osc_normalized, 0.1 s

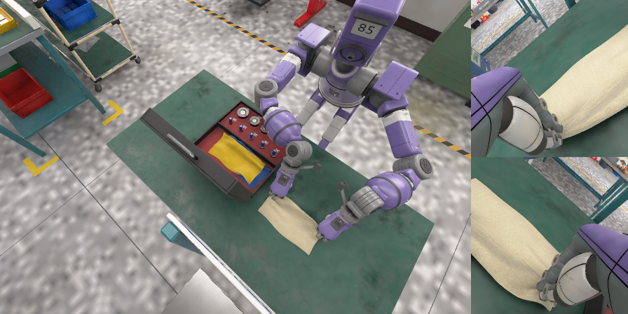R 652 104 35, 1 0 -100, 99 16 1, 0, tips 14 42 125, 22 48 125, 4 51 126, -12 47 121. L 663 298 35, 1 0 -100, -99 17 -1, 0, tips 15 -37 125, 23 -48 125, 5 -49 124, -13 -47 121. Base. Camera 971 152 919, -34 -30 -89, -65 76 -1

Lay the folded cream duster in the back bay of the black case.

[0.002, 0.001, 0.031, 0.000, 0.000, 0.000, 1.00, 0.000, 0.000, 0.000, 0.000, 0.000, 0.000, 0.000, 0.000, 0.000, 0.000, 0.000, 0.000, 0.005, -0.002, 0.031, -0.001, 0.017, -0.013, 1.00, 0.000, 0.000, 0.000, 0.000, 0.000, 0.000, 0.000, 0.000, 0.000, 0.000, 0.000, 0.000, 0.000, 0.000, 0.000]
